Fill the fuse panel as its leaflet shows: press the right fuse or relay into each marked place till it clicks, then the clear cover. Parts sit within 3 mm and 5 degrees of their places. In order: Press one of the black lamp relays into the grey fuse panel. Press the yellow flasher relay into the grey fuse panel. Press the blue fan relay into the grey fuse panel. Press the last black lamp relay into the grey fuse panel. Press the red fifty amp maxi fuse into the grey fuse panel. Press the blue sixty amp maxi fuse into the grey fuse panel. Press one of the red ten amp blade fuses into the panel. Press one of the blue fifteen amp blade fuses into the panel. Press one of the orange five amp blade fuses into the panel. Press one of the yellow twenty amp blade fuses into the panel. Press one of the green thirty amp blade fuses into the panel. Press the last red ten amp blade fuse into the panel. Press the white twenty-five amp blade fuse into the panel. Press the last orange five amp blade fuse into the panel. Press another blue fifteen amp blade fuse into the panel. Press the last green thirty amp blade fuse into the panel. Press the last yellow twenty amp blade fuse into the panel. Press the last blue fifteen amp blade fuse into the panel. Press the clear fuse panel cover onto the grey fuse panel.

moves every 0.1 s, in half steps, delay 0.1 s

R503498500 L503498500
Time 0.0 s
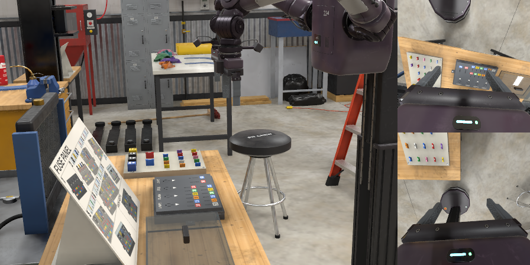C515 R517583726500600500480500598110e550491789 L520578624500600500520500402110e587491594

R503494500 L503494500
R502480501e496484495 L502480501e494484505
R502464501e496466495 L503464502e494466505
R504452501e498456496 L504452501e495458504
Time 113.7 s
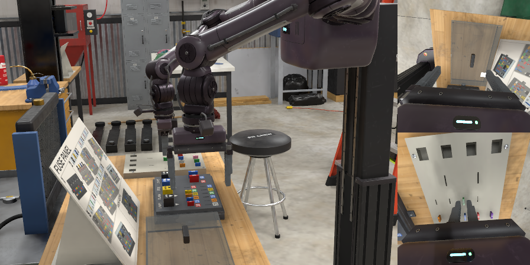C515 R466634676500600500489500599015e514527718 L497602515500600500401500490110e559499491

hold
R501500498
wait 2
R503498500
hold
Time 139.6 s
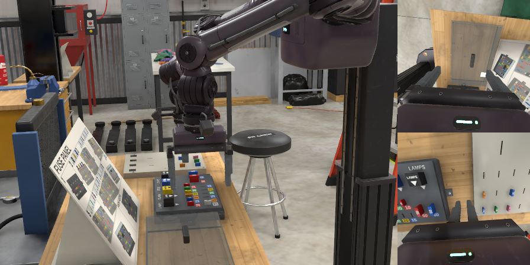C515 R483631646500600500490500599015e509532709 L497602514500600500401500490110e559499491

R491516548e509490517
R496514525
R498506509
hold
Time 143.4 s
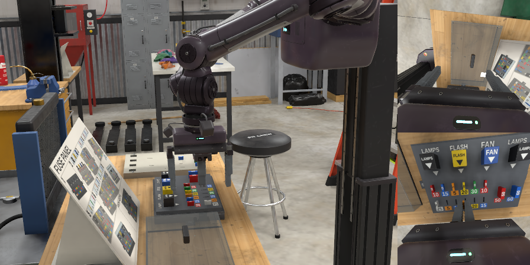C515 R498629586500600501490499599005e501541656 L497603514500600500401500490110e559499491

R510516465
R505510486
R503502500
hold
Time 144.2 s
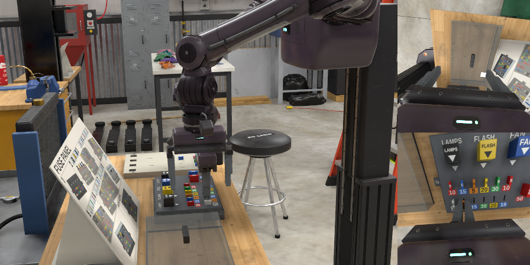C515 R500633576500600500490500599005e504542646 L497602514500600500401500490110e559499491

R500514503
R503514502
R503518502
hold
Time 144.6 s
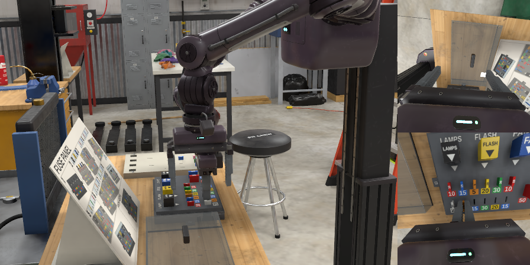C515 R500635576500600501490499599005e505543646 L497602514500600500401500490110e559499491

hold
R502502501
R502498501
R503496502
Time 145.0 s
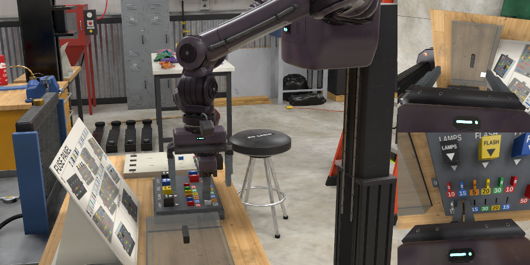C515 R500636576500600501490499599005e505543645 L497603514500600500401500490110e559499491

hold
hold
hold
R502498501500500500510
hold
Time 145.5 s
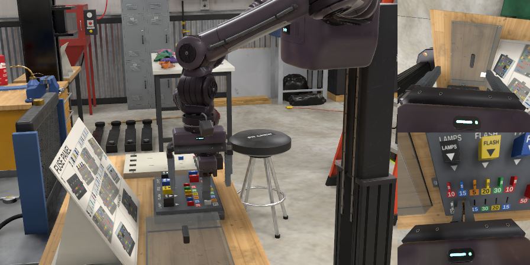C515 R500636576500600500490500599005e505543646 L497602514500600500401500490110e559499491

hold
hold
R502498504
hold
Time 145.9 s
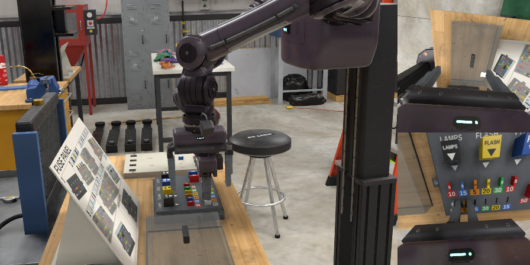C515 R500636576500600501490499599015e505543645 L497602514500600500401500490110e559499491

R502490504
R502476504
R497470520
R491474551
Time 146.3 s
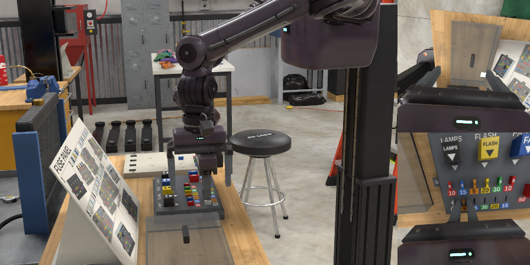C515 R500633576500600501490499599015e505543646 L497603514500600500401500490110e559499491

R484482579e477490576
R481490597e480490588
R481496604e486490593
R481498604
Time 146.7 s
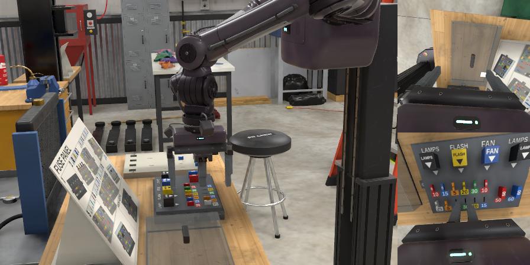C515 R497629591500600500490500599015e500541662 L497602514500600500401500490110e559499491

R479496603500500500500
R479496603
R479500603
R479502603
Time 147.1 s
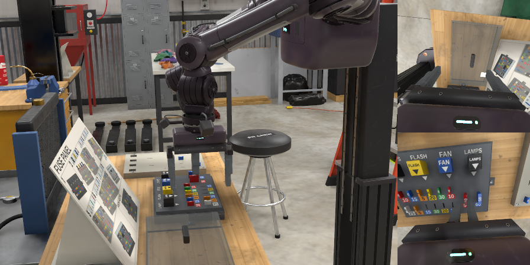C515 R492629614500600500490500599015e501538684 L497603514500600500401500490110e559499491

R481502604e520474582
R481502604
R478504604
R478506604
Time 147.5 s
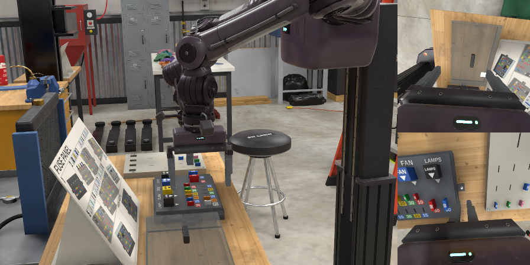C515 R487629637500600500490500599015e506533703 L497602514500600500401500490110e559499491

R479506603
R482506602
R481506599
R480506591e526476535
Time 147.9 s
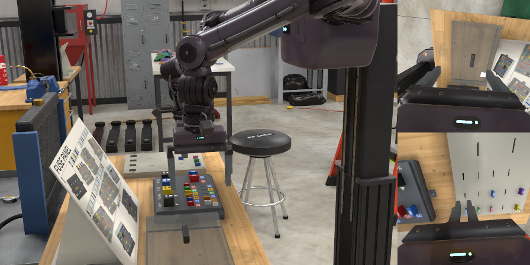C515 R482631660500600500490500599015e515528718 L497602515500600500401500490110e559499491

R484510573
R491514548
R498514526
hold
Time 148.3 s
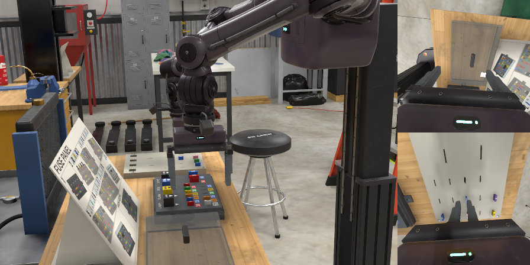C515 R479634676500600500490500599015e520525724 L497602515500600500401500490110e559499491

hold
R503498500
hold
R502506501
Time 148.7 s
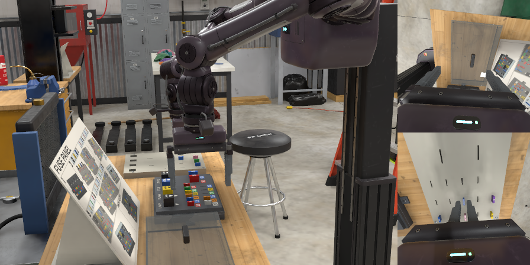C515 R478634677500600500490500599015e520525724 L497602515500600500401500490110e559499491

R502516501
R503520500
R503518500
R503512500
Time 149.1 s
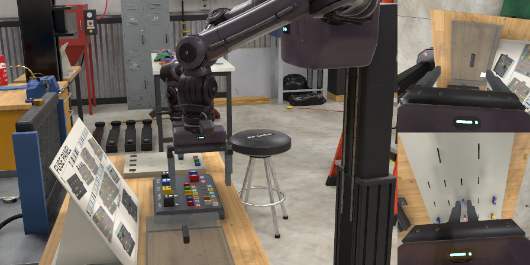C515 R478637677500600500490500599015e520526724 L497602515500600500401500490110e559499491

R503506500
hold
hold
R503498500500500500486
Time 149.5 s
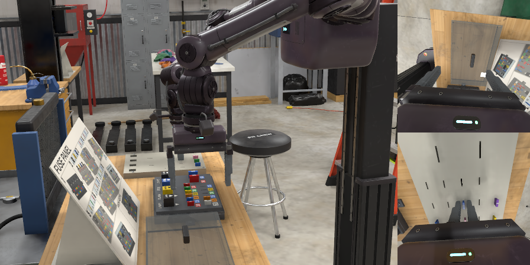C515 R479639677500600500490500599015e520527723 L497602515500600500401500490110e559499491

hold
hold
hold
R502498501
hold
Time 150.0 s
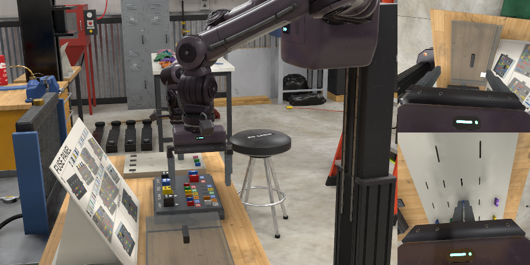C515 R479639677500600500490500599005e520527723 L497602515500600500401500490110e559499491

R502490501
R503474500
R506466479
R514470445
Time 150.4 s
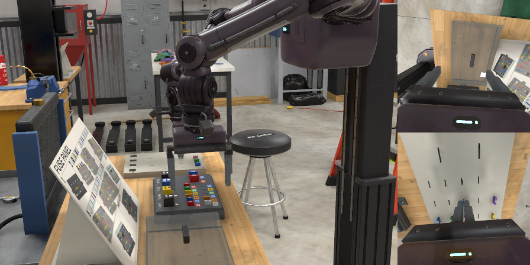C515 R479636677500600500490500599005e520526724 L497602515500600500401500490110e559499491

R522478413
R525482398e458516453
R526484394
R525484396
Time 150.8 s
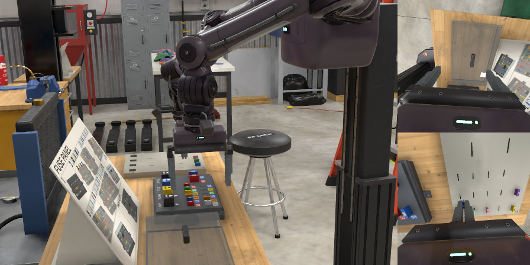C515 R483631657500600500490500599005e515528718 L497602515500600500401500490110e559499491

R527486397
R528486395
R527486397e462518418
R527488397e466514410
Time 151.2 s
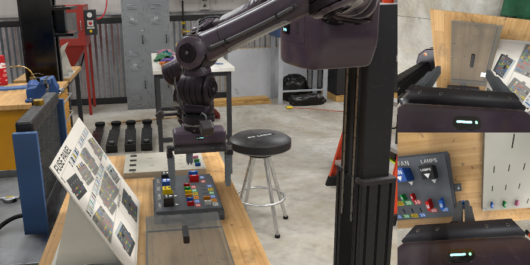C515 R488628634500600500490500599005e506534703 L497602514500600500401500490110e559499491

R525492396
R526498394
R527502397
R527506397
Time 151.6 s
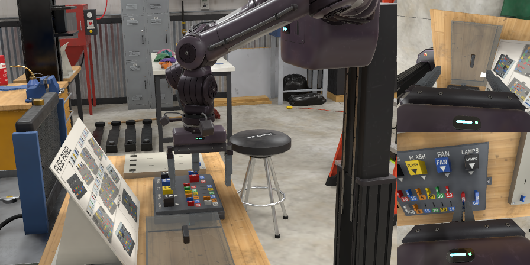C515 R493627610500600501490499599005e500538683 L497603514500600500401500490110e559499491

R524508400
R524512407e508506405
R521514427
R514516453
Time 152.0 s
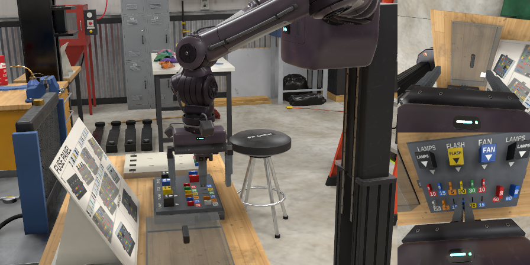C515 R498630588500600501490499599005e500541660 L497603514500600500401500490110e559499491

R508514476497500500500
R504506495
hold
hold
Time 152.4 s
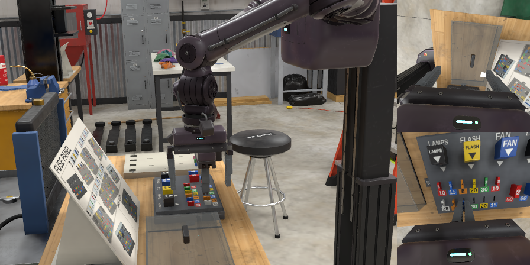C515 R500632583500600500490500599005e502542654 L497602514500600500401500490110e559499491

hold
R502504501
R502508501
R503512502
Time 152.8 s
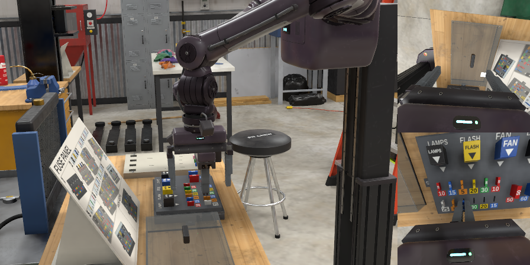C515 R500633583500600500490500599005e502542653 L497603514500600500401500490110e559499491

R502514504
R503516502
R502518501
hold
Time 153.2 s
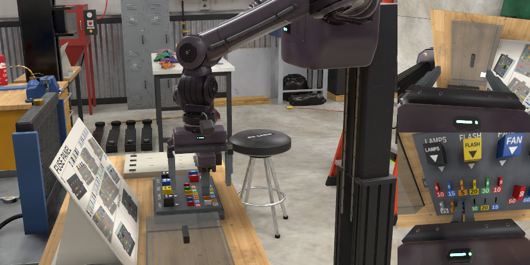C515 R500636583500600500490500599005e503543653 L497602515500600500401500490110e559499491

hold
R502502501
R502498501
R502496501
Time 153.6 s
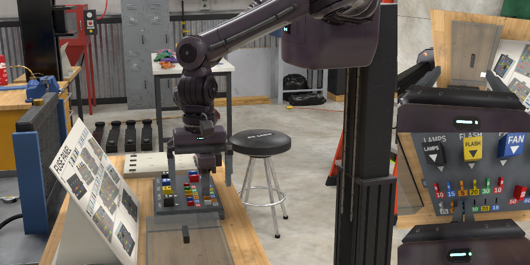C515 R500636583500600500490500599005e503544653 L497603514500600500401500490110e559499491

hold
hold
R502496501500500500510
hold
hold
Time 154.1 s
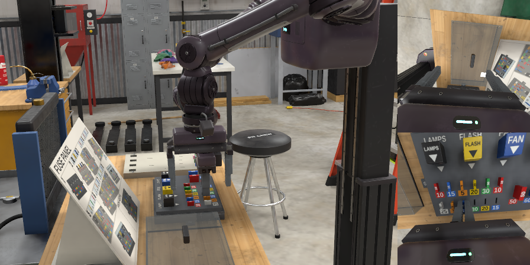C515 R500636583500600500490500599005e503544653 L497602514500600500401500490110e559499491

hold
hold
R502498504
R502492504
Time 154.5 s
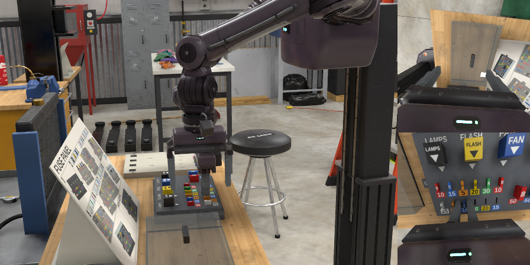C515 R500636582500600500490500599015e503543652 L497602514500600500401500490110e559499491

R502478504
R500470520
R496474548
R494484574e485490569
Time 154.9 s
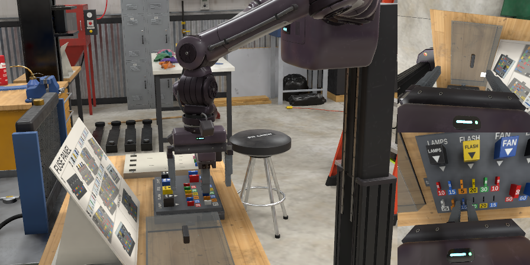C515 R500632584500600500490500599015e502542655 L497603514500600500401500490110e559499491

R495490592e488490584
R494494599e495490592
R493496601e502490590
R493498601500500500500e507488592
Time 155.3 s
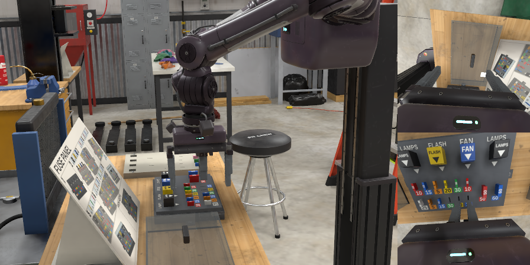C515 R498629602500600500490500599015e500540673 L497602514500600500401500490110e559499491

R494500599e513484591
R494500599
R493502601
R492504602
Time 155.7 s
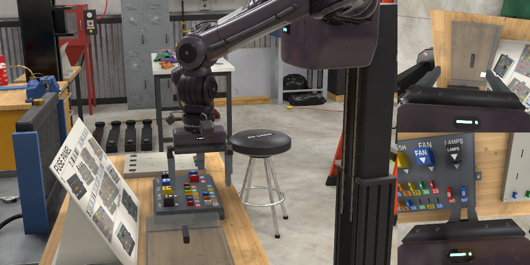C515 R496629624500600500490500599015e503537695 L497602514500600500401500490110e559499491

R492506602
R491506599
R491506599e540470566
R494506596e539468558
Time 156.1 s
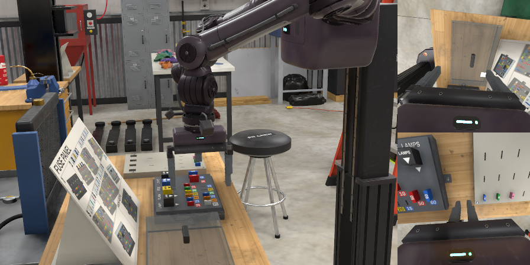C515 R494630647500600500490500599015e512532713 L497602515500600500401500490110e559499491

R494508586
R496512568
R497516546
R499514524
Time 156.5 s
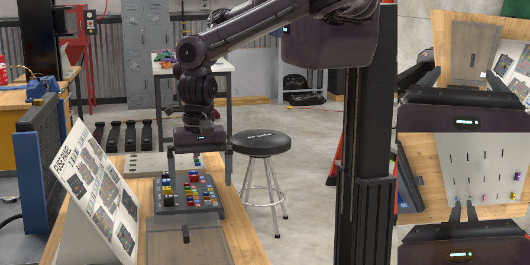C515 R493633666500600500490500599015e521526724 L497602515500600500401500490110e559499491

hold
hold
hold
hold
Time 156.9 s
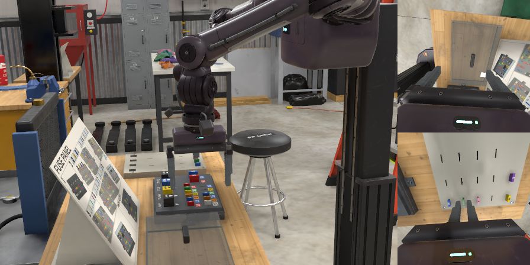C515 R492634669500600500490500599015e522526725 L497602515500600500401500490110e559499491

hold
R503500500
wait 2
R503498500
hold
R502500501
R502510501
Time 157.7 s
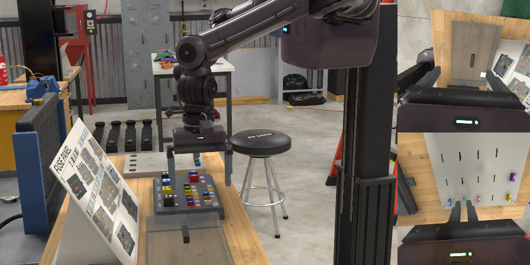C515 R492635668500600500490500599015e522526725 L497602515500600500401500490110e559499491

R503520502
R503520502
R503516500
R503510500
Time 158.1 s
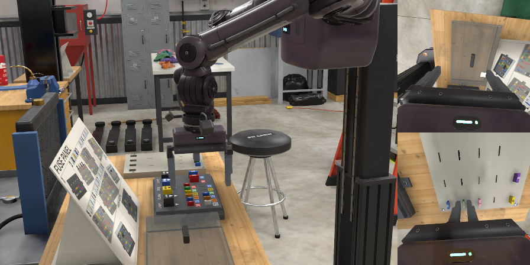C515 R492638669500600500490500599015e522528725 L497602515500600500401500490110e559499491

hold
hold
R502498501500500500486
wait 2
R501498498
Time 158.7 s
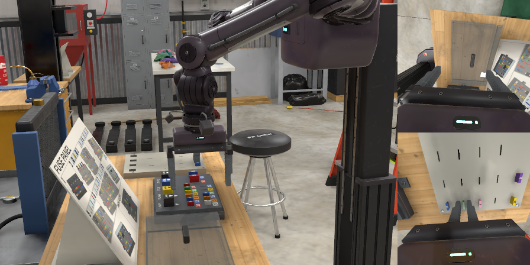C515 R493639669500600500490500599015e521528724 L497602515500600500401500490110e559499491

hold
hold
R502496501
R502482501
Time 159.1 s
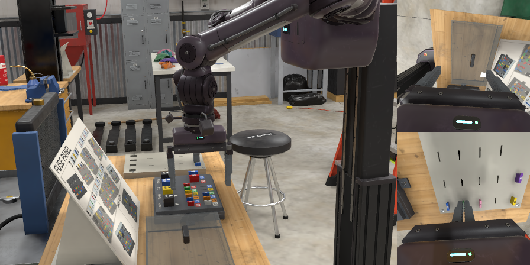C515 R492639669500600500490500599005e521528724 L497602515500600500401500490110e559499491

R504468495
R506468469
R506474439
R508478415e454518449
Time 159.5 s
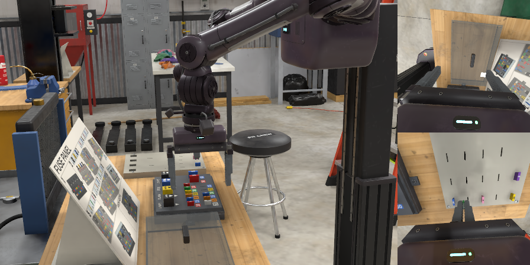C515 R493633664500600500490500599005e521527724 L497602515500600500401500490110e559499491

R511482400e447522434
R512484396e449526425
R511484397e453526421
R513482399e456524416
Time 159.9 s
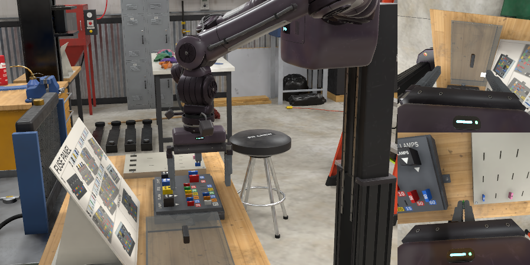C515 R495630642500600500490500599005e511532711 L497603514500600500401500490110e559499491

R511484397e461522409
R511490397e468520404
R511494397e474518399
R511500397e481516397
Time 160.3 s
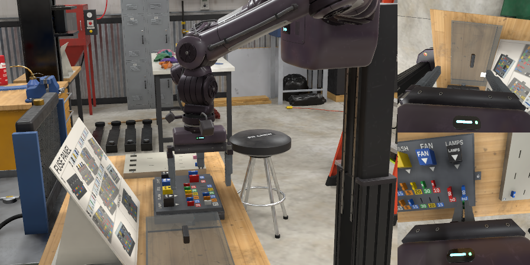C515 R497627619500600500490500599005e502537692 L497602514500600500401500490110e559499491

R511506397e491514397
R511512405e500514402
R511516417e506512414
R508518443
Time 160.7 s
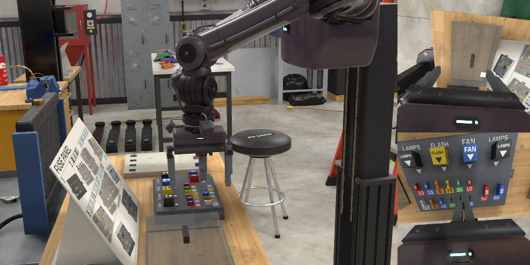C515 R498629596501600501490499599005e500540669 L497603514500600500401500490110e559499491

R504516468
R503510487
hold
hold
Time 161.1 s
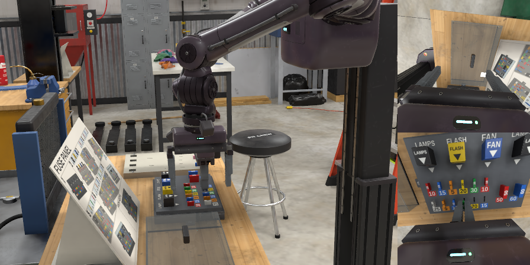C515 R499632589500600500490500599005e501542660 L497602514500600500401500490110e559499491

hold
hold
hold
R502500504
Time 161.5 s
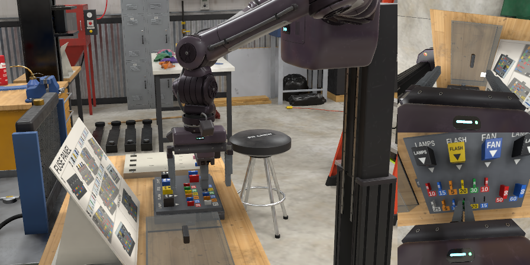C515 R499632589500600500490500599005e501542660 L497602514500600500401500490110e559499491

R501500506
hold
hold
hold
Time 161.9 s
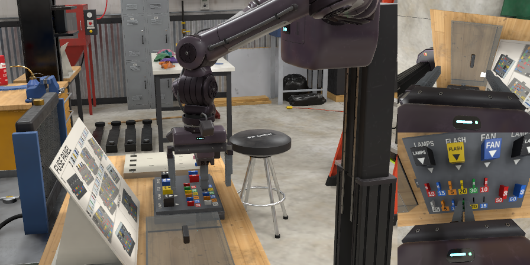C515 R499633590500600500490500599005e501542660 L497602514500600500401500490110e559499491

R503502502
R503508502
R502512501
R500514503
R500516503
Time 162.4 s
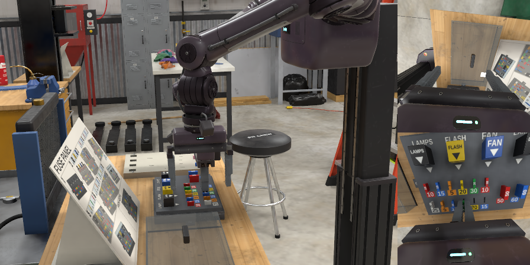C515 R499634589500600500490500599005e502543660 L497602514500600500401500490110e559499491

R502518504
hold
hold
R503504502
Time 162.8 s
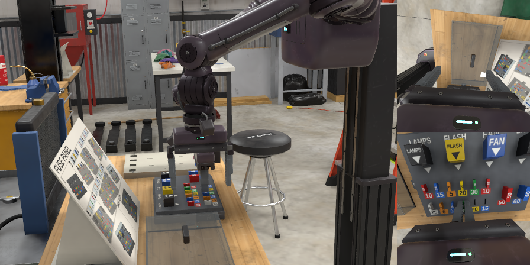C515 R499636589500600500490500599005e502543660 L497602514500600500401500490110e559499491

R503498502
hold
hold
hold
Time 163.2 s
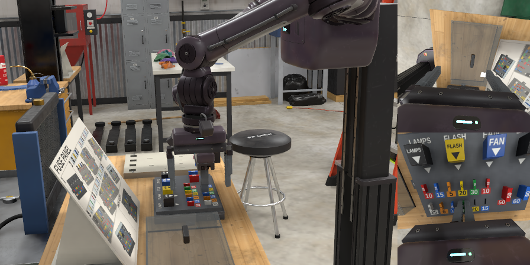C515 R499636589500600500490500599005e502544660 L497603514500600500401500490110e559499491

R503498502500500500510
hold
hold
hold
R500498503
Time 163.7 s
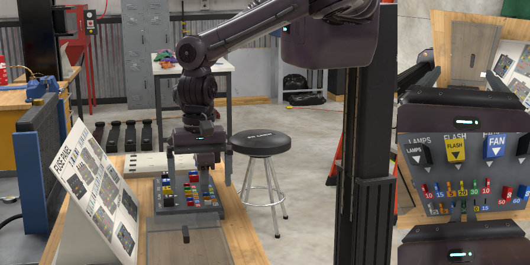C515 R499636589500600500490500599015e502544659 L497602514500600500401500490110e559499491

R500498503
R500488503
R500474503
R500468523
